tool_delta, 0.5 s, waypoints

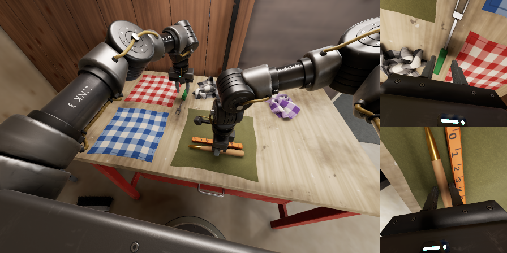R 105 497 295, 0 100 0, 17 0 98, 28. L -37 454 618, 2 99 14, -99 0 14, 38. Base. Camera 1339, 0 77 64, 100 0 0

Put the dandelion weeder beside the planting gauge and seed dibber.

R480494468500500500503 L501498528500501509500 B500500500
